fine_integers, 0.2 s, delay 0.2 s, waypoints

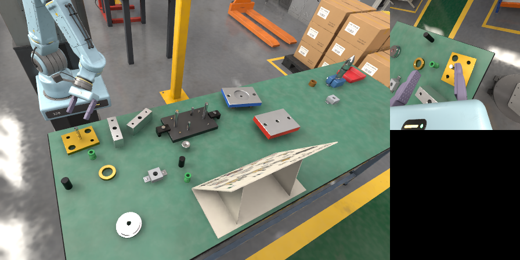R 447 38 139, 54 -61 -58, -80 -59 -13, 72. Camera 1157 94 765, -54 39 -74, 46 88 13
44742,3823,13928,22343,-12241,12430,7199

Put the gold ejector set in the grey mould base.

44497,5081,13528,23236,-9868,12200,7199
